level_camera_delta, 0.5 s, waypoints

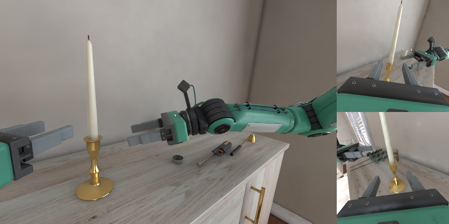R -74 149 384, -96 24 -11, -12 0 99, 72. L -195 106 268, 25 1 97, 97 0 -25, 52. Camera 301, 1 22 97, 100 -6 0

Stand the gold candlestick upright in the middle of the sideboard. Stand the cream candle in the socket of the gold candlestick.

R508497502500500500500 L496498492501500500500
